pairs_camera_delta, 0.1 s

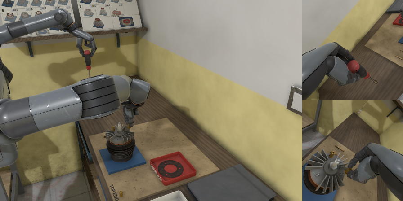R -93 96 1085, 1 90 44, -35 -41 84, 0, tips 16 37 123, 24 57 125, 6 45 64, -13 42 58. L -337 -245 1317, 1 90 43, -99 6 -10, 20, tips 16 -28 124, 25 -67 125, 6 -60 123, -14 -43 57. Base. Camera 738, -2 -90 -43

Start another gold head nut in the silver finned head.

R: position x=+0 y=+3 z=-2 thumb thumb_x=+2 thumb_y=+7 thumb_z=-2 index index_x=-1 index_y=-7 index_z=-2 middle middle_x=+0 middle_y=+0 middle_z=+0 ring ring_x=+0 ring_y=-1 ring_z=+1 | L: position x=+0 y=+0 z=+0 grip=-15 thumb thumb_x=+3 thumb_y=-14 thumb_z=-4 index index_x=-1 index_y=+13 index_z=-4 middle middle_x=-1 middle_y=+2 middle_z=-1 ring ring_x=+0 ring_y=+0 ring_z=+0 | base forward=+0 left=+0 turn_left=+0.0
